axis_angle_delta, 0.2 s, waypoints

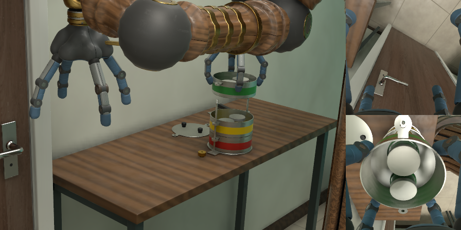R 476 -217 236, 1 1 -100, -68 73 0, 135, tips 0 -78 179, 78 0 179, 0 76 179, -77 -1 179. L 412 501 323, 0 0 -100, -96 29 0, 195, tips 0 110 179, 110 0 179, 0 -110 179, -110 0 179. Camera -505 1327 711, 59 -74 -32, -77 -63 4

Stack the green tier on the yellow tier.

right position: 0.0 0.0 -2.5; rotation: -0.25 0.97 -0.06 0.6; gripper: 12.0; thumb: 0.0 3.4 -0.6; index: -5.4 0.0 -1.4; middle: 0.0 -5.2 -1.4; ring: 5.4 0.1 -1.4
left position: 0.2 0.0 -0.1; rotation: 0.41 0.82 -0.41 0.1; index: 0.0 0.0 0.0; ring: 0.0 0.0 0.0
